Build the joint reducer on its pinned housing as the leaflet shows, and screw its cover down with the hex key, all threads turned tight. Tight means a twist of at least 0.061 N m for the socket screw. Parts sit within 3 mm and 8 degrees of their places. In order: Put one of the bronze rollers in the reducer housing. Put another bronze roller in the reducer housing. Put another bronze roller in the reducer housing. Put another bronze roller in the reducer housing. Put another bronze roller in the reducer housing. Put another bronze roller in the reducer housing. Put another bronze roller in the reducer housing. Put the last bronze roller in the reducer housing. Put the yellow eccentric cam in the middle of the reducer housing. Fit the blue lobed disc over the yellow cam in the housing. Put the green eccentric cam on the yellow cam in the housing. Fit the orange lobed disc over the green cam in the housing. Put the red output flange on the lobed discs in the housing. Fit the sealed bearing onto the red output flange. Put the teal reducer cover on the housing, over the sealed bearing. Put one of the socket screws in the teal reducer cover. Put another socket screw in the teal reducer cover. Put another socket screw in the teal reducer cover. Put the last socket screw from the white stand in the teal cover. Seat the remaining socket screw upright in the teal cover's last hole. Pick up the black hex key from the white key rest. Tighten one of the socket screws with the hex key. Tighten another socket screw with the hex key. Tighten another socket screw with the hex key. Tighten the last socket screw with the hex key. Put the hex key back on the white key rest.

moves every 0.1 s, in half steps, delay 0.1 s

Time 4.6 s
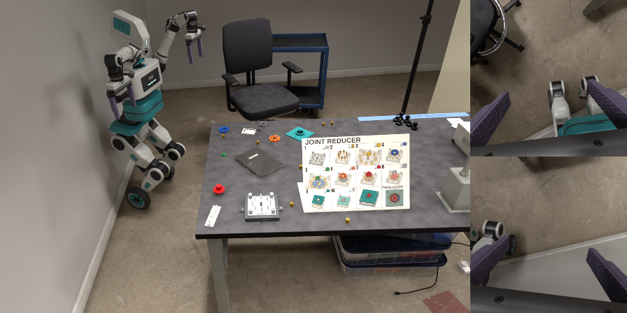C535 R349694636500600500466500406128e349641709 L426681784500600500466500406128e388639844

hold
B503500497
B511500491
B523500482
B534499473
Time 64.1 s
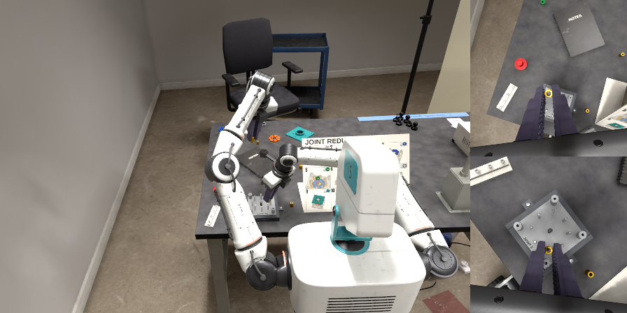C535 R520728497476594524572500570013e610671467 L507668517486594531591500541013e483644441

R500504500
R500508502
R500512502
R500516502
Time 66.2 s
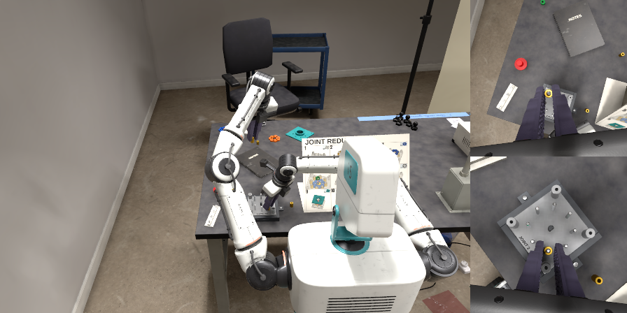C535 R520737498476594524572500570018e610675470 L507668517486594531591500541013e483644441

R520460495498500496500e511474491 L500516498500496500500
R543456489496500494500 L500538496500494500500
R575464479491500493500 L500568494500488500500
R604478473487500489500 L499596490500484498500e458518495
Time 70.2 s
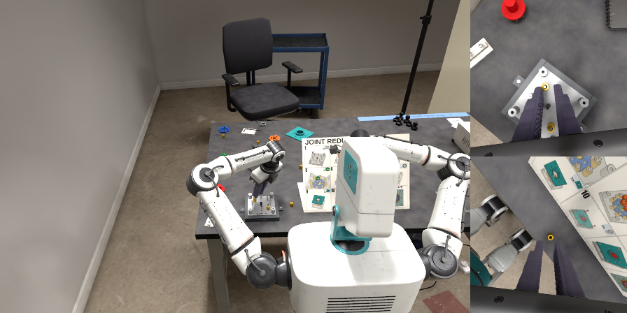C535 R599721482500600500571500570018e671672456 L514730509478595523572500569018e470658448

R614500500e576528447 L611496452491508493500
R614500500e570532445 L617500450489508491500
R614500500e564534443 L619502452489508491500
R612500500e556526438 L619502456491508491500
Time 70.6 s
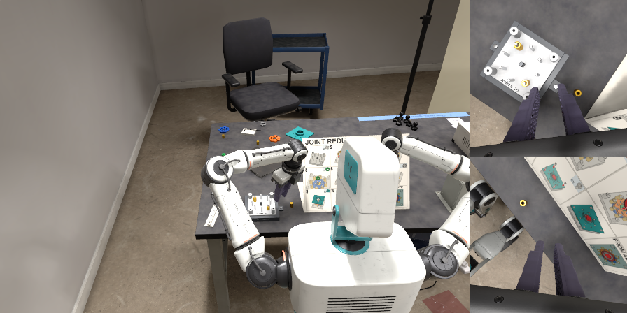C535 R625721482499600500571500570018e688679444 L538729498484597518577500564030e484654454

R606500501e544516439 L620502462489510491500
R594498500e535518449 L622504466489510491500
R570500501e522518468 L622506469489510491500
R544500501e513512481 L622506469487512491500
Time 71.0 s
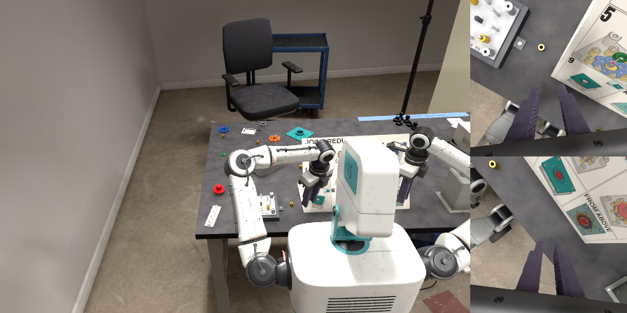C535 R647721482499600500571500570018e697684432 L565730490491599512581501559030e503655459

R520500501 L618508470487512491500
R506500500 L610512468487512489500
L582520474489510491500e559524508
L553528486494506494500e538518505
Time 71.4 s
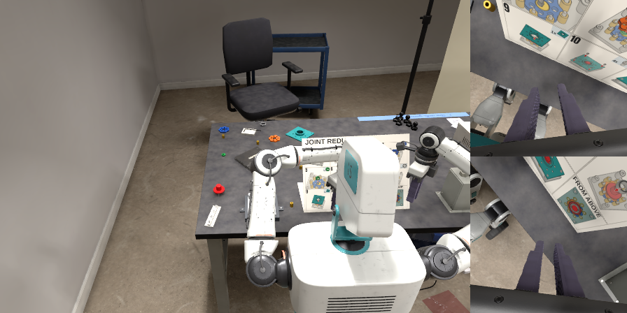C535 R651721482500600500571500570018e697684431 L591732483498600502586501551030e521660462

L528528494498504496500
L508522499
L500512500
hold
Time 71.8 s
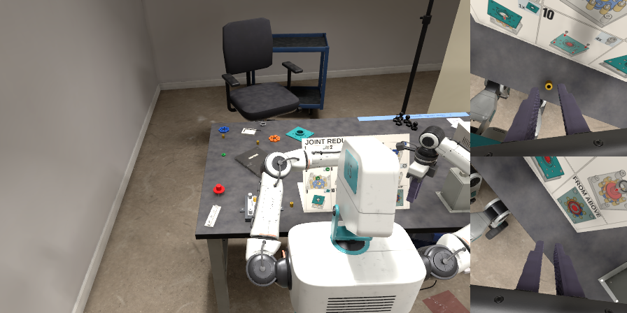C535 R651721482500600500571500570018e697684431 L596737481500600500587500549030e523663463

hold
L498500502
hold
hold
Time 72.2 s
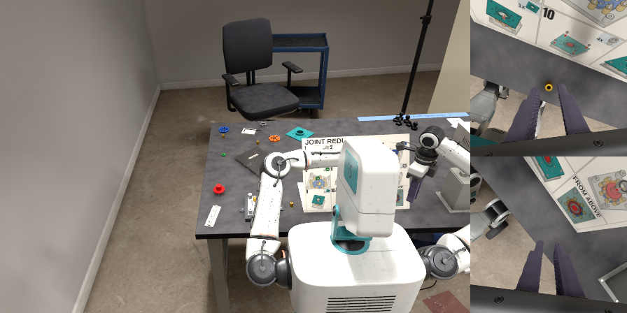C535 R651721482500600500571500570018e697684431 L596737482500600500587500549030e523663463

L500506500
L500512500
L500520500
L500524500
L502526500
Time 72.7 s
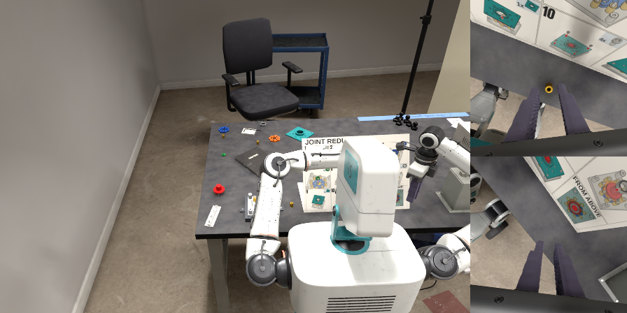C535 R651721482500600500571500570018e697684431 L596741482500600500587500549030e523664464

L502524500
L500516500
L500508500
L500504500
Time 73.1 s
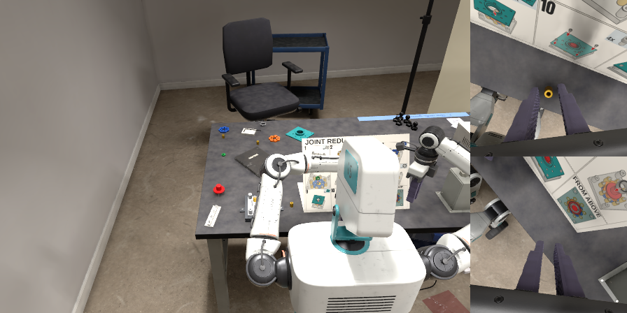C535 R651721482500600500571500570018e697684431 L596745482500600500587500549030e523666465

hold
hold
L500500500500500500470
hold
hold
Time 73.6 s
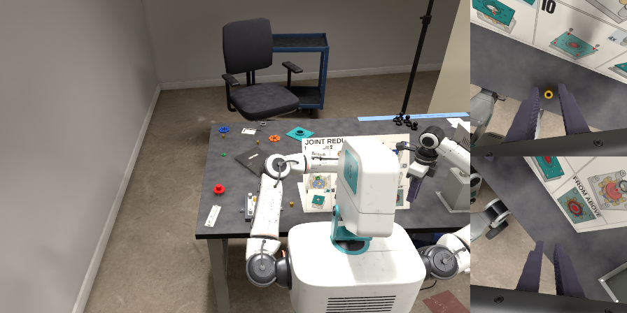C535 R651721482500600500571500570018e697684431 L596745482500600500587500549030e523666465

hold
hold
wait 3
R512502503 L500490500
R529506508 L498476500
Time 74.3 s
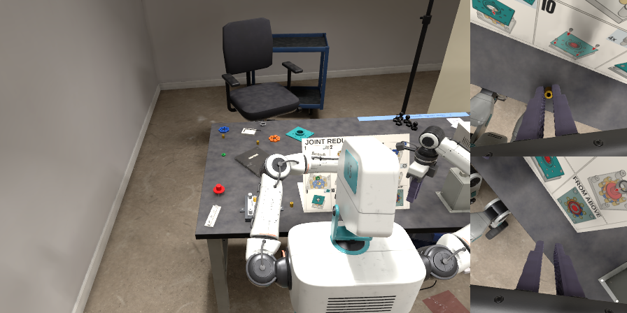C535 R651721482500600500571500570018e698685431 L596745482500600500587500549013e523666465

R553510514 L494456500500502500500e493480488
R573514519 L486444497500506500500e485474485
R581514518 L461450493500514500500e459476491
R577514519 L431466491498522500500e432482497
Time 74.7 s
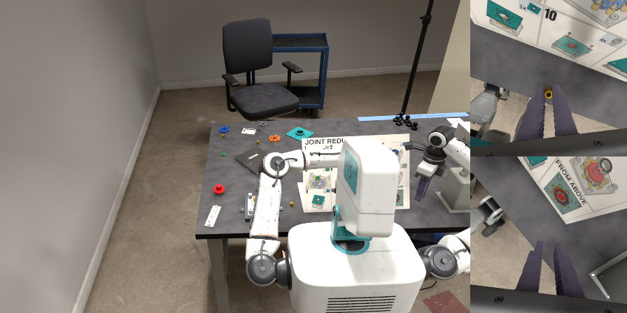C535 R664723486500600500571500570018e700689427 L593735481500600500589500546013e518661463

R559512516 L405480489498530500500e406488499
R539508509 L389490486498534502500
R518502505 L383494484500538502500
L380494482498540502500
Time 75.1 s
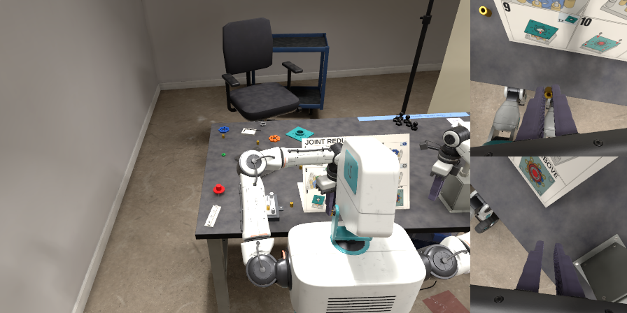C535 R676726488499600500571500570018e701690425 L572731478501600500597499524013e494660461

L381492484498538502500e388516474
L381490484498538502500e391518463
L380490482498540502500e395528457
L381492484498538502500e398534451
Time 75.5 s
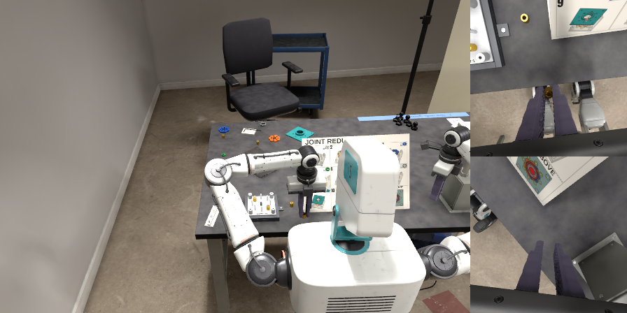C535 R676725488500600500571500570018e701690425 L545729474501600500600499494013e469665453

L387492486500536502500
L399490487500534504500
L423494489498524504500
L451498493498516502500
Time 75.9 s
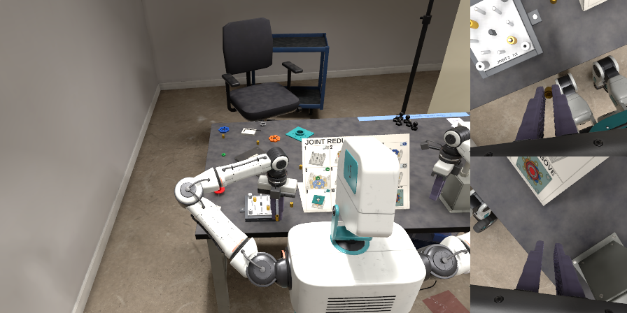C535 R676725488500600500571500570018e701690425 L522727471501600501595500468013e452673442

L478498498
L494498500
hold
hold
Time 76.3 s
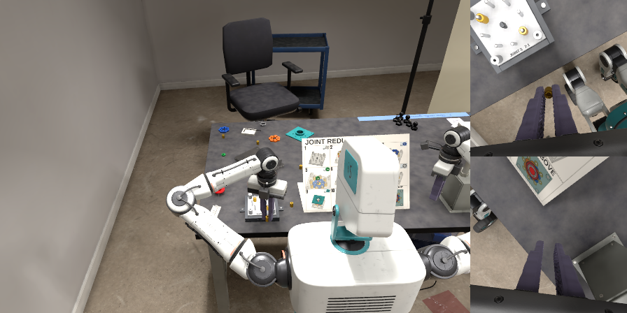C535 R676725488500600500571500570018e701690425 L518727471500600500593500463013e450674441

B501500500
B509500499
B522500498
B537500496
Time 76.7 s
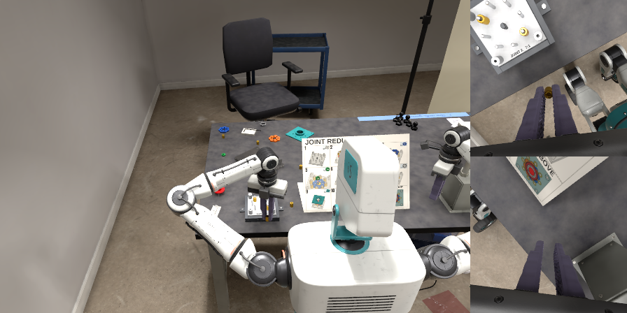C535 R676725490500600501571499570018e701690429 L518727473500600500593500463013e450674446

B549500495
L500502502 B554500494
B554499494
B548499495
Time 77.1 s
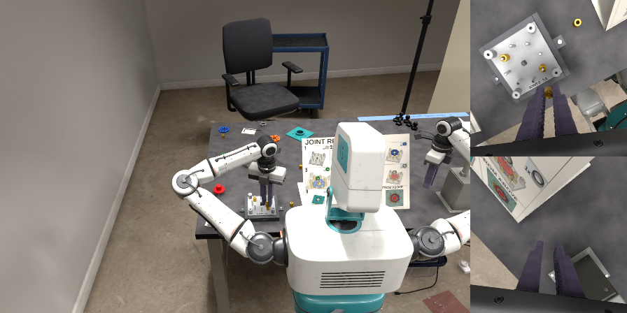C535 R678725511500600500572500569018e702690450 L519727496500600500592500462013e451674471

B538500496
B523500497
B508500499
L500498496
